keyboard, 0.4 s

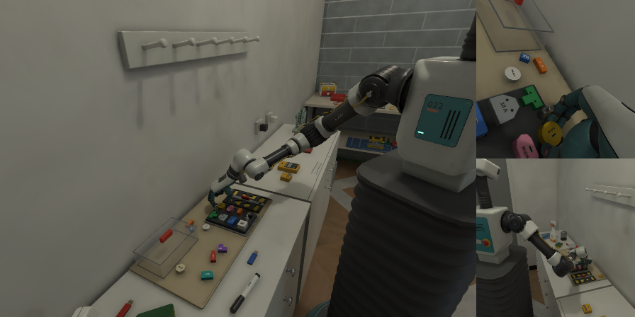R -89 627 824, 1 100 -1, -100 1 -8, 28, tips 15 25 124, 25 67 125, 6 68 125, -10 43 56, -22 42 51. Base. Camera 1487, -1 45 89, 100 3 0

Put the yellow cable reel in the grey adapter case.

> a1 f2 x13 thumb -2 -16 3 index 1 8 3 middle 0 6 3
